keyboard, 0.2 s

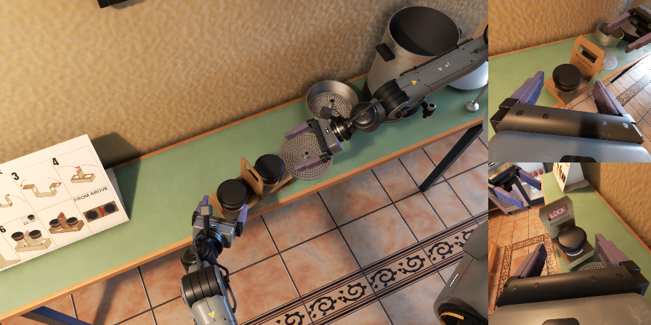R 129 1015 572, -84 50 -20, -23 0 97, 94. L -62 1014 409, 21 50 84, 97 0 -24, 94. Base. Camera 1177, -1 88 47, 100 1 0

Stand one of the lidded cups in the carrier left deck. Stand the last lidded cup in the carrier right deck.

R> d7 r8 w1 L> a2 r8 s6
